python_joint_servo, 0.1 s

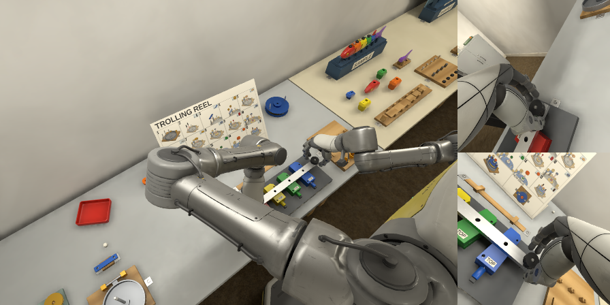R joints 5 44 -52 130 -2 -75 57, 437 -196 72, 0 -1 -100, 99 15 -1, 40, tips 14 22 134, 25 78 135, 7 79 136, -11 44 71. L joints 75 34 -102 109 100 -84 -129, 432 140 74, 1 0 -100, 80 -60 0, 40, tips 14 -23 134, 25 -79 136, 7 -79 135, -11 -44 70. Torso joints 865. Base. Camera 157 421 952, 47 -35 -81, -60 -80 -1
right.servo_j([0.079, 0.764, -0.901, 2.277, -0.029, -1.306, 1.001])
right.gripper.move(0.040)
right.move_thumb(0.014, 0.022, 0.134)
right.move_index(0.025, 0.078, 0.135)
right.move_middle(0.007, 0.079, 0.136)
right.move_ring(-0.011, 0.044, 0.071)
left.servo_j([1.304, 0.592, -1.784, 1.907, 1.737, -1.472, -2.257])
left.gripper.move(0.040)
left.move_thumb(0.014, -0.023, 0.134)
left.move_index(0.025, -0.079, 0.136)
left.move_middle(0.007, -0.079, 0.135)
left.move_ring(-0.011, -0.044, 0.070)
torso.move(0.865)
base.move(0.000, 0.000, 0.000)

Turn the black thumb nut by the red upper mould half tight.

right.servo_j([0.209, 0.996, -0.995, 2.279, 0.283, -0.934, 0.670])
left.servo_j([1.246, 0.688, -1.698, 1.862, 1.872, -1.327, -1.999])
left.move_ring(-0.011, -0.043, 0.072)
